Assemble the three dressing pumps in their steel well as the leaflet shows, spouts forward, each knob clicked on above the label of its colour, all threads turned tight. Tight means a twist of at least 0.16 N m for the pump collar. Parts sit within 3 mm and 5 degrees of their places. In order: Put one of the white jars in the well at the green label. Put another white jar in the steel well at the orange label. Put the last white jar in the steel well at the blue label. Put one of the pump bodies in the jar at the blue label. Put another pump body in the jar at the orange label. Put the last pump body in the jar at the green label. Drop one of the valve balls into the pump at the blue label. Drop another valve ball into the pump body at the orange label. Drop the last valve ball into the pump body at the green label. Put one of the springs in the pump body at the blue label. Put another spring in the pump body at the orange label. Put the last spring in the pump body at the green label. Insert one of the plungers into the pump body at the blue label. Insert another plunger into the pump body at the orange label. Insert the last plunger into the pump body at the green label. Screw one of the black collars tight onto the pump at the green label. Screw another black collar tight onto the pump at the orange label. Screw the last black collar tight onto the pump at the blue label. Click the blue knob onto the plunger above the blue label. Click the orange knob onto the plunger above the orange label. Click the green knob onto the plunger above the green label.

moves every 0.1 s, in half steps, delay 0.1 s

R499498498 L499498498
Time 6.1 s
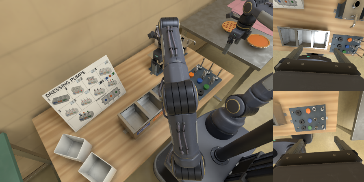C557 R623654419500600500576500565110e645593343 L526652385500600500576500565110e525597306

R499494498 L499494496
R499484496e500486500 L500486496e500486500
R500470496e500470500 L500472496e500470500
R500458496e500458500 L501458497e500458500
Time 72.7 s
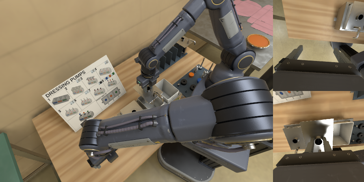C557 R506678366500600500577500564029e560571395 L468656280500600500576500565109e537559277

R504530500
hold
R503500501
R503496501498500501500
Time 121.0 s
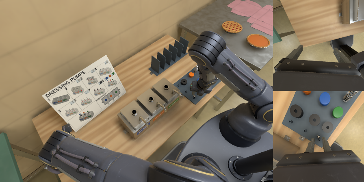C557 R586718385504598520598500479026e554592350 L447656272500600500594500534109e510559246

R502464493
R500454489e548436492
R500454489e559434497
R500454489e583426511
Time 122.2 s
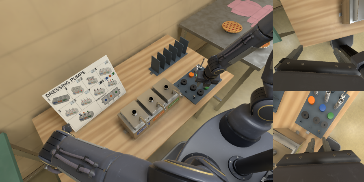C557 R585685381504598520598500479026e617559354 L447656272500600500594500534109e510559246

R501394497
R501396497
R500398500
R502404499
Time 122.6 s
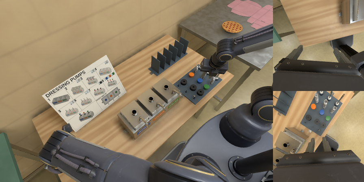C557 R585663381504598520598501479026e638557341 L447656272500600500594500534109e510559246

R502418499
R501440502
R501462502
R502478499
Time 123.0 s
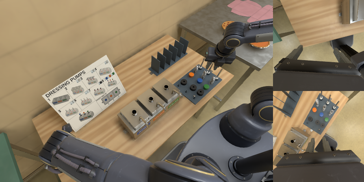C557 R585650381504598520598500479026e645558337 L447656272500600500594500534109e510559246

hold
hold
hold
hold
R501498504499498498500
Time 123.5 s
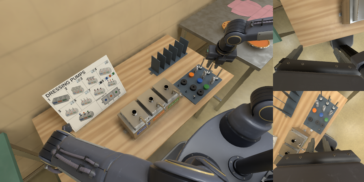C557 R585648381504598520598500479026e646558336 L447656272500600500594500534109e510559246

R501496508499494498500
R502492516497488497500
R502490523494484496500
R503488531492478495500
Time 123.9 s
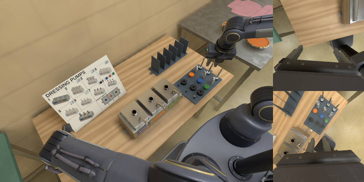C557 R585647384505598518599497487026e644557337 L447656272500600500594500534109e510559246

R504486539492474495500
R508484544492470495500
R510482548490466495500
R511482551490462495500
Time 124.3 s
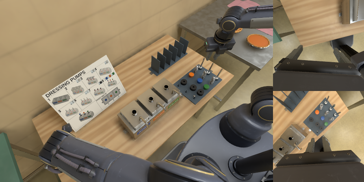C557 R586644393505599512599494509026e640557340 L447656272500600500594500534109e510559246

R515484556490460497500
R517486556489460500500e483504528
R519486555489460500500
R520488552492462501500
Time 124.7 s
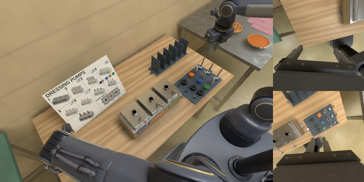C557 R590641405504600505593494537026e635557346 L447656273500600500594500534109e510559246

R521488548494464502500
R521490543494468502500
R520494535495472504500
R515494528497478503500
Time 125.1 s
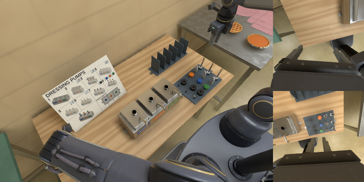C557 R593639415501600501581498558026e633558350 L447656273500600500594500534109e510559246

R514494520499484503500
R509496512498490501500
hold
R502500499500498500500
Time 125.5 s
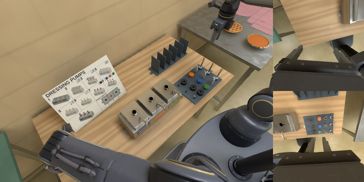C557 R595639418500600499576500565026e632559352 L448656273500600500594500534109e510559246

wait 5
R501498497
hold
hold
R500514494500502500500
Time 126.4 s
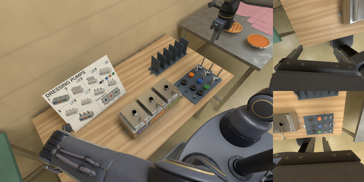C557 R595639418500600500576500565026e632559352 L447656272500600500594500534109e510559246

R499532485502504499500
R494558474504512500500
R493578466506522500500
R492594458506534500500
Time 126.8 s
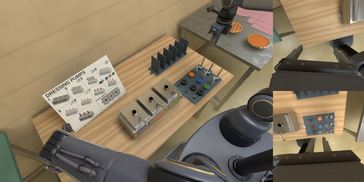C557 R594648414500600502580499560026e632559352 L447656273500600500594500534109e510559246

R490604452509540501500
R487606449511542502500
R486604447511542502500
R487606445511544502500
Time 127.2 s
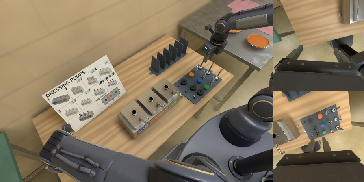C557 R591670405502600508594496535026e627560355 L447656272500600500594500534109e510559246

R488604447511544502500
R489608449510544505500
R488608451511544506500
R490602457511540506500
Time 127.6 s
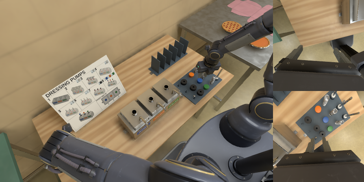C557 R589693394504599515600496504026e606565363 L447656272500600500594500534109e510559246

R489594461508536505500
R493580471508526503500
R496566478506516504500
R498546484503508503500e414562482
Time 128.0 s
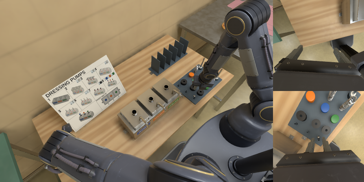C557 R586710387505598519598498483026e576576361 L447656272500600500594500534109e510559246

R502532489e444546489
R500516494e474522495
Re494508500
hold
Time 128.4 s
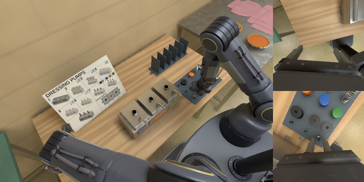C557 R586717385505598521598500479026e563586358 L447656272500600500594500534109e510559246

hold
R503512503
R504528505
R503538507
